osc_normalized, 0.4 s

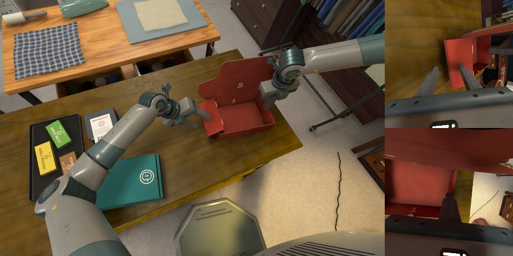R 562 -227 86, 1 -11 -99, 2 -99 11, 0. L 555 58 68, 1 -68 -74, 2 -74 68, 60. Base. Camera 215 211 781, 40 -14 -91, -21 -98 5

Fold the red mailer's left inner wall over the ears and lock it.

[0.000, 0.000, 0.000, 0.000, 0.000, 0.000, 1.00, 0.000, -0.259, 0.023, 0.236, 0.008, -0.002, 0.13, 0.000, 0.000, 0.000]
